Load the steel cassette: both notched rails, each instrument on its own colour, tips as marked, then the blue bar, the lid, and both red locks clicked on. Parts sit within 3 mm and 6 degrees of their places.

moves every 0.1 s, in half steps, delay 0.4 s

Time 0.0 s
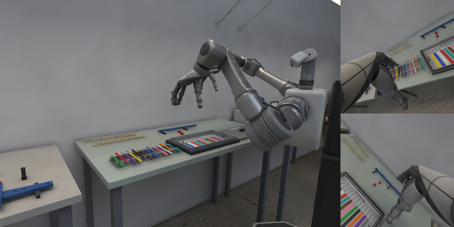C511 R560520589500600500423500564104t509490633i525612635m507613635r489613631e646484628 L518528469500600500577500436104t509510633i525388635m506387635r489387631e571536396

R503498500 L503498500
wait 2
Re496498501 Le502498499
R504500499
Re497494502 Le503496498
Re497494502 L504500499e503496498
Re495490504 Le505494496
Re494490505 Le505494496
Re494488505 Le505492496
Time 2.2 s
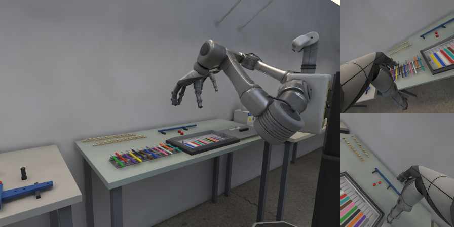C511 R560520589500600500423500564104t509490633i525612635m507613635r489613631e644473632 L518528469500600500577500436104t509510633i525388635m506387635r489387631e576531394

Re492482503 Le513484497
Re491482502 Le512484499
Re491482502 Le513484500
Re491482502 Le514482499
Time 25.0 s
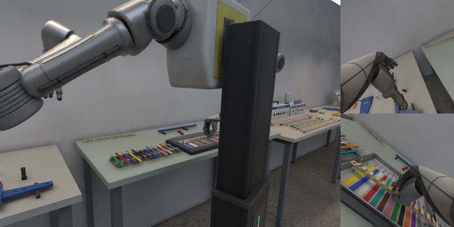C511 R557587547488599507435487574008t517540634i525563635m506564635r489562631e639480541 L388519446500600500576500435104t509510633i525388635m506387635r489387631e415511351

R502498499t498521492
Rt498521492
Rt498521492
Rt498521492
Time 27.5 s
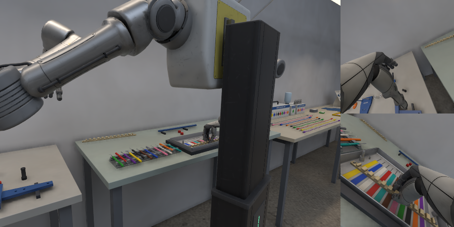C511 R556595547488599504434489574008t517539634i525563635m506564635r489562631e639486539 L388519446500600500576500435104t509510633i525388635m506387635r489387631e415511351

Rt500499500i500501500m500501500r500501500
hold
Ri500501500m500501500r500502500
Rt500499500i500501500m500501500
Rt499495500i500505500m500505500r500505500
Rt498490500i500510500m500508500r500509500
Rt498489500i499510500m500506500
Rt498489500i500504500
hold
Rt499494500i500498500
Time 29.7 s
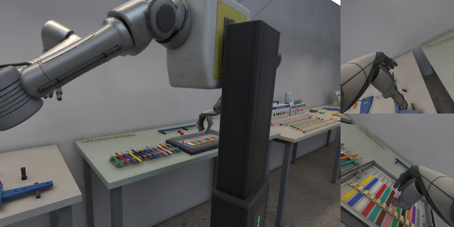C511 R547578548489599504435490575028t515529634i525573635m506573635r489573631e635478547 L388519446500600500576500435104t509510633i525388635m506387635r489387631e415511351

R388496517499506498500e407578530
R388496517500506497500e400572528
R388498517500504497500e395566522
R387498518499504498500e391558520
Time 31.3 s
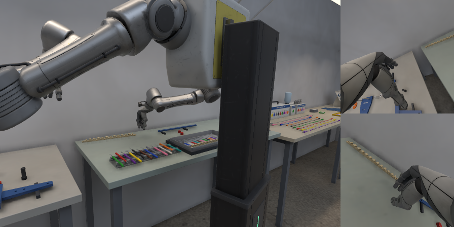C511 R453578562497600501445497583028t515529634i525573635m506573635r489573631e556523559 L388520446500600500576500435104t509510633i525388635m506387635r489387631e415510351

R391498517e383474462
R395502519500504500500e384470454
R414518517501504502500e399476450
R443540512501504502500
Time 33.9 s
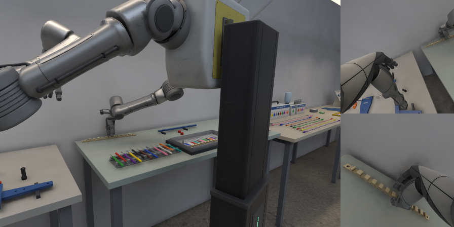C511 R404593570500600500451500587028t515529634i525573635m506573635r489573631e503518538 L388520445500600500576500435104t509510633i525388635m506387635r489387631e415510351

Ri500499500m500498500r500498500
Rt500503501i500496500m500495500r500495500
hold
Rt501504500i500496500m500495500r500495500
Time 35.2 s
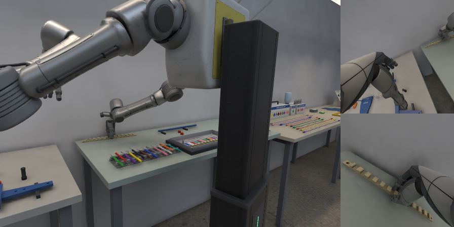C511 R404596570500600500451500587012t516535635i525564635m506562636r489562632e502519536 L388520445500600500576500435104t509510633i525388635m506387635r489387631e415510351

Rt502520494i498492497
Rt502519493i499491496m499493497r500497499
Rt502521493i499489496
Rt502523491i498488495m500492496
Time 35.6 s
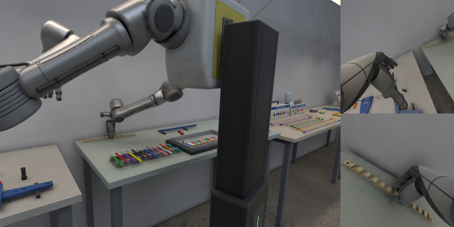C511 R404596570500600500451500587010t516535634i525562636m507562635r489562631e502519536 L388520445500600500576500435104t509510633i525388635m506387635r489387631e415510351

Rt502524491r500497499
Rt502525491i498487495m500492496
R503496500t502524491
R503490500t502524491
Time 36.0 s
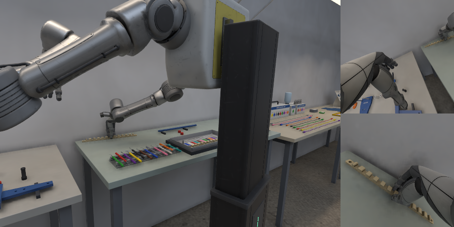C511 R404596570500600500451500587008t516537634i525562635m506562636r489562631e502519536 L388520445500600500576500435104t509510633i525388635m506387635r489387631e415510351

R504480499t502524491r500497499
R504458499t502524491
R504442499t502524491
R504444502t502524491e505482526
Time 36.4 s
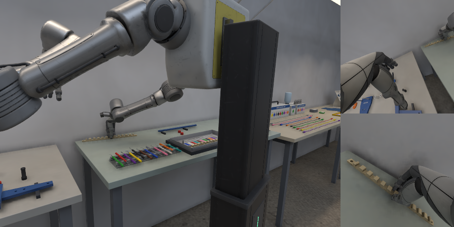C511 R404596570500600500451500587008t516537634i525562635m506562636r489561631e502519536 L388520445500600500576500435104t509510633i525388635m506387635r489387631e415510351

R503458500t502524491m500491496e499484518
R503474500t502524491e496488508
Rt502524491e493494501
Rt502524491
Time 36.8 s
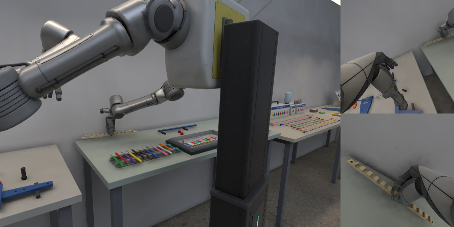C511 R404589570500600500451500587008t516537634i525562635m506562636r489561631e504518540 L387520446500600500576500435104t509510633i525388635m506387635r489387631e415510351

Rt502524491
R503496500t502524491
Rt502524491
R504494499t502524491
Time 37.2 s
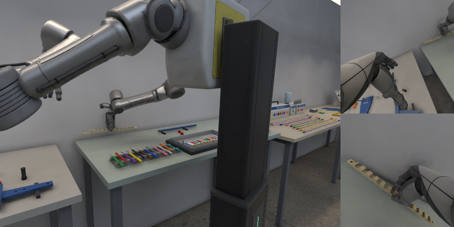C511 R404583570500600500451500587008t516537634i525562635m507561636r489561631e505516543 L387520446500600500576500435104t509510633i525388635m506387635r489387631e415510351

R509482498t502524491
R519468498t501524491
R549468497500498500500t501524491
R583478496500496500500t501524491
R610492495500496500500t501524491e604524548
R621496491500496500500t501524491e612520544
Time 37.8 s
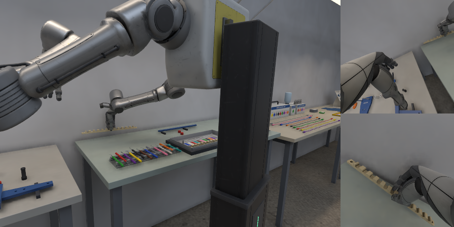C511 R405582570500600500451500587008t516537634i525562635m507561636r489561631e506516544 L387520445500600500576500435104t509510633i525388635m506387635r489387631e415510351

R622500490500496500500t501524491e614516538
R622500490499496498500t501524491e614512528
R622502490499496498500t501524491e614506522
R622500490499494498500t501524491e615500519
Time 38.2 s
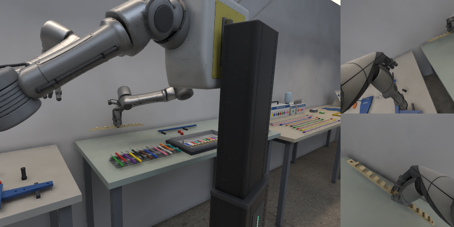C511 R419577569499600501450499586008t516537634i525562635m507561636r489561631e522519552 L388520446500600500576500435104t509510633i525388635m506387635r489387631e415510351

R623502492t501524491e615494516
R623500492499496498500t501524491e615488511
R623500492499496498500t501524491e615482506
R622500490500496500500t501524491e615474504
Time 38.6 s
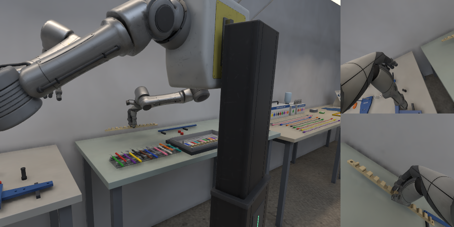C511 R443577567499600501447499585008t516537634i525562635m507561636r489561631e546522559 L388520446500600500576500435104t509510633i525388635m506387635r489387631e415510351

R621502491498496501500t501524491
R621500491500494500500t501524491
R622500490t501524491
R621500489499496498500t501524491e607444490
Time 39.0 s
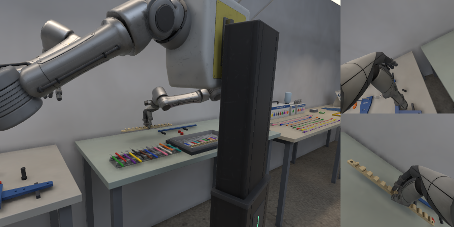C511 R468577566499600501445499583008t516537634i525562635m507561636r489561631e570520562 L388520446500600500576500435104t509510633i525388635m506387635r489387631e415510351

R619500490499496498500t501524491e603434488
R619500490500496500500t501524491e599426483
R621500491500496500500t501524491
R621500491500496500500t501524491
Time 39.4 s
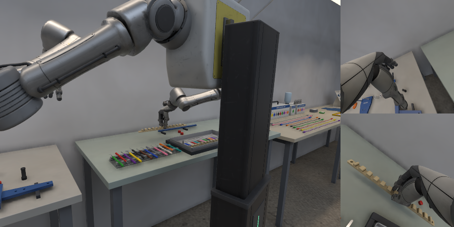C511 R492577565498600501442498581008t516537634i525562635m507561636r489561631e595512560 L388520446500600500576500435104t509510633i525388635m506387635r489387631e415510351

R619500490500496500500t501524491
R617500490498496501500t501524491
R605510491500496500500t501524491e553422476
R586522493500496500500t501524491
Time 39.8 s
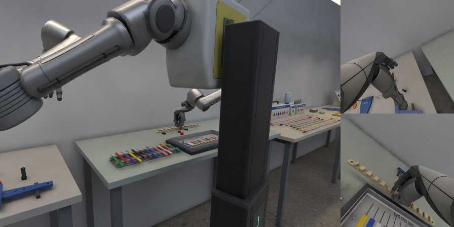C511 R517577563498600501439498580008t516537634i525562635m507561636r489561631e616497557 L388519446500600500576500435104t509510633i525388635m506387635r489387631e415511351

R552538495t501524491
R523548497t501523491
R504546499t501523491
R502534499t501523491
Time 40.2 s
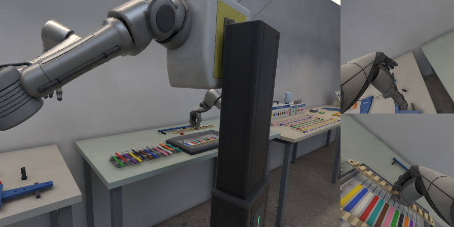C511 R540578562497600501437498578008t516537634i525562635m507561636r489561631e631480551 L388519446500600500576500435104t509510633i525388635m506387635r489387631e415511351

R500518497t501523491
R500508497t501523491
Rt501523491
Rt500523491
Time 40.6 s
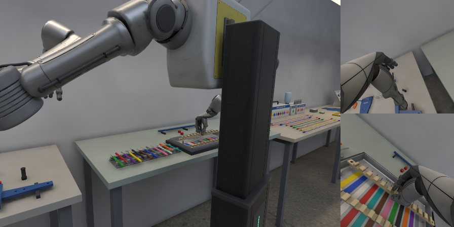C511 R547587561497600501436498577008t516537634i525562635m507561636r489561631e633483547 L388519446500600500576500435104t509510633i525388635m506387635r489387631e415511351

Rt500523491
Rt500523491m499490495
Rt500523491
Rt500523491
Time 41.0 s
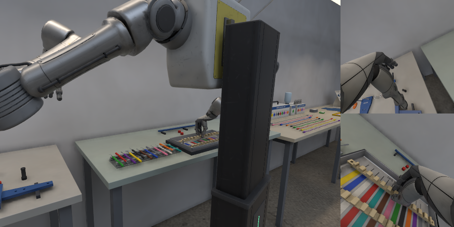C511 R547590561497600501436498577008t516537634i525562635m507561636r489561631e633486546 L388520446500600500576500435104t509510633i525388635m506387635r489387631e415511351

R499498498t500523491
R498498497t500523491
Rt500523491
Rt500523491
Rt500523491
Rt500523491i497486494
R500500497t500523491
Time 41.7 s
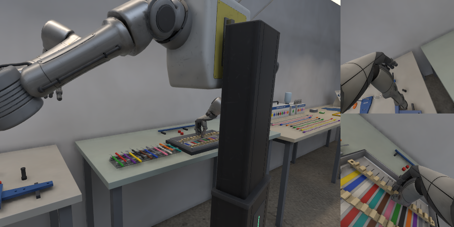C511 R547590561497600501436498577008t516537634i525562635m506561635r489561631e633486546 L388519446500600500576500435104t509510633i525388635m506387635r489387631e415511351

R502504496501498502500t500523491
R503506498t500523492
R502508499t499516495i498490497m500493497r500498500
R502508499t499516495
R500510497t499519494i498489496
R502512499t500522492i498488495m500492496r500497499
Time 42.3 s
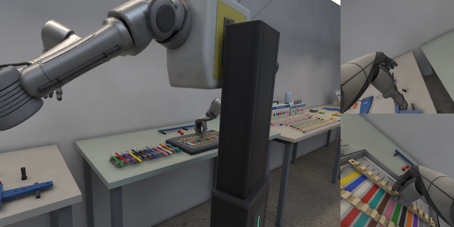C511 R547591561497600501436497577008t516537634i525561635m506561635r489560631e633487546 L388519446500600500576500435104t509510633i525388635m506387635r489387631e415511351

R502514499t500525491i498487494m500491496
R502510499t500525491
R502510499t500524491i499488495m499492496
Rt500524491
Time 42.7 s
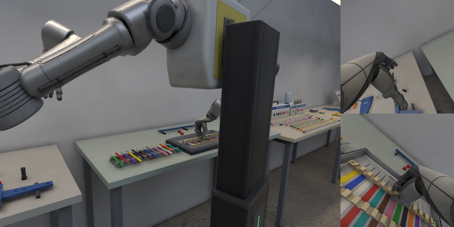C511 R547593561497600501436497576009t516536635i524561635m506561635r489560631e633489545 L388519446500600500576500435104t509510633i525388635m506387635r489387631e415510351

Rt500524491
Rt499524491
Rt499524491
Rt499524491
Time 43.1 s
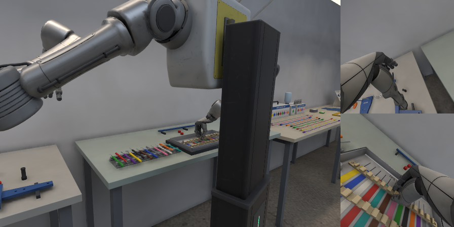C511 R547594561497600502436497576008t516536635i524561635m507560635r489559631e633490544 L388520445500600500576500435104t509510633i525388635m506387635r489387631e415510351

R500510500t499524491m500493497
R500510500500498500500t499524491
R500510503t499525491
R500510503500496500500t499525491i498489496e495504504
R500510503t499525491e495504504
R497502502t499525491i498488495r500497499e497502502
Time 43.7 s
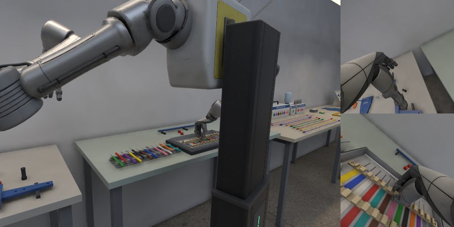C511 R546594561497600502435497576008t516536634i524560635m507560634r489559631e633490544 L388520446500600500576500435104t509510633i525388635m506387635r489387631e415511351

R500498500500500503500t499525491
R503498498t499525491
R505498496497502502500t499525491
R505496493497504502500t499525491
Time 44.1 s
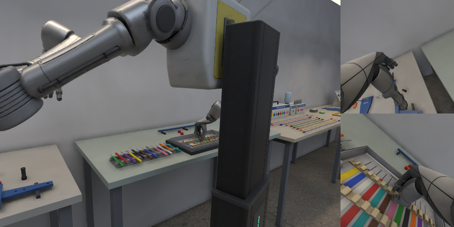C511 R546595562497600501434497575008t516536634i524561635m507560635r489559631e632490545 L388520446500600500576500435104t509510633i525388635m506387635r489387631e415511351

R505496493497502502500t499525491
Rt499524491m499492496r500496498
Rt498524491
Rt498524491
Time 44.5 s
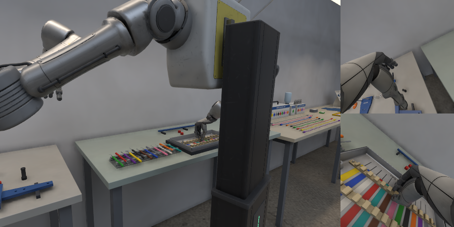C511 R546595561495600500434497575008t516537634i524561635m507561635r489559631e633490544 L388519446500600500576500435104t509510633i525388635m506387635r489387631e415510351

Rt498524491
Rt499512496i499494498m500496498r500498499
Rt500501500i500500501m501500500r500500501
Rt500499500i500501500m500501500r500501500
hold
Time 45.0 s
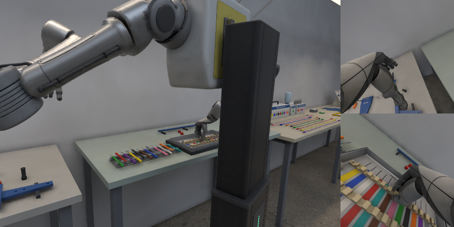C511 R547595561495600499435497576008t516537634i524561635m506561635r488559631e634490544 L388519446500600500576500435104t509510633i525388635m506387635r489387631e415510351

Rt500500499i500501499m499501499r500501499
Rt500500499m500501500r500502500
Rt499496500i500505500m500505500r500505500
Rt499493500i500508500m500509500r500511500
Rt499494500i500508500r500510500
Rt500497500m500505500
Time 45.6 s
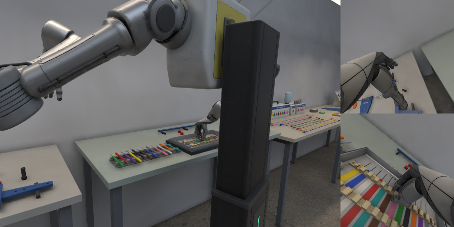C511 R547595561495600499435497576012t516534635i524563635m506563635r488561631e634490544 L388519446500600500576500435104t509510633i525388635m506387635r489387631e415510351

hold
hold
R502492499
R502480499t500501500
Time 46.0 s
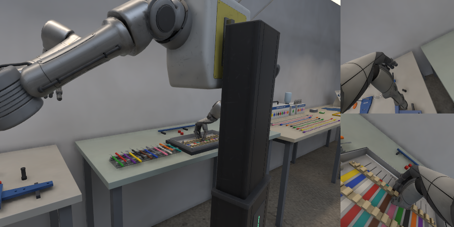C511 R547595561495600499435497576026t515529634i524571635m506571635r488571631e634490544 L388519446500600500576500435104t509510633i525388635m506387635r489387631e415510351

R500460497
R499440498e502444522
R499434498e499438524
R500448500e496450518
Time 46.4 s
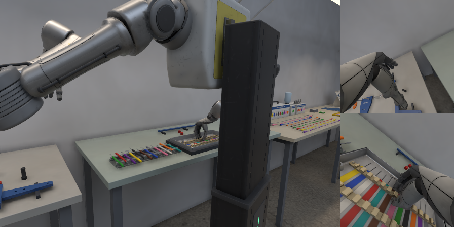C511 R547594561495600499435497576028t515528634i524572635m506572635r488573631e634489544 L388519446500600500576500435104t509510633i525388635m506387635r489387631e415511351

R502470499
hold
hold
R502498499
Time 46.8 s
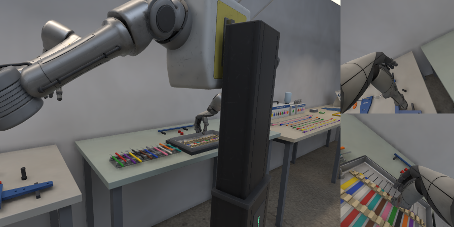C511 R547583561495600499435497576028t515529634i524572635m506572635r488573631e634479547 L388520446500600500576500435104t509510633i525388635m506387635r489387631e415511351

hold
R500498497t500499500i501502501
Rt498491502i499512503m500492496r500495497
Rt496477502i496526502m499480476r500480484
Rt495468499i496532499m500478459r500470461
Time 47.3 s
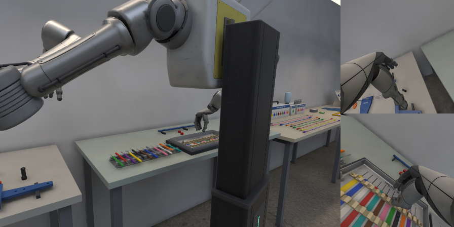C511 R547580561495600499435497576028t515529634i524572635m506572635r488573631e634475549 L388519446500600500576500435104t509510633i525388635m506387635r489387631e415510351

Rt496471497i494526497m501487457r500478451
Ri495514497m501496473r500494463
Rr501502482
Rm500499495r501501492
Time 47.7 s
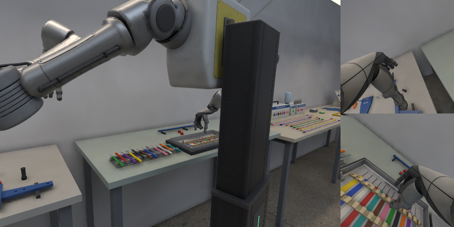C511 R547580561495600499435497576045t512513637i522592638m505556619r488558620e634475549 L388519446500600500576500435104t509510633i525388635m506387635r489387631e415510351

hold
R495498494500498500500t501505501i500494501
R486498486502494499500t501509501i499490501
R471498472503486498500t502511501i500488501
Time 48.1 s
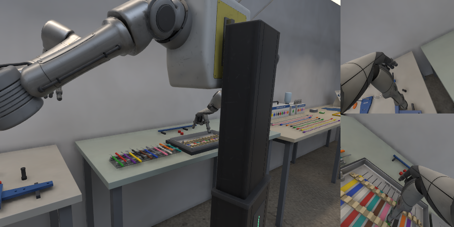C511 R547580561495600499435497576074t509490633i517612634m506548583r489544574e634475549 L388519446500600500576500435104t509510633i525388635m506387635r489387631e415510351

R450500456503476498500t502510500i500489500
R433500441505470496500t501509500i500490500
R424500433505466496500t502509500i500490500e462558520
R420498431506464498500t502509500i500490500e453562522
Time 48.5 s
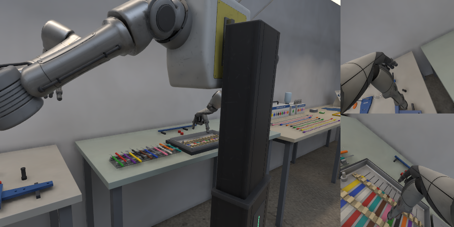C511 R545580559495600499433497574062t510497634i516603636m506547581r489544571e633476549 L388519446500600500576500435104t509510633i525388635m506387635r489387631e415510351

R420500431506462498500t502509500i500489500
R421500429506462498500t502509500i500489500
R421500429506462498500t502509500i500489500
R421498429506462498500t501508500i500489500e428562519
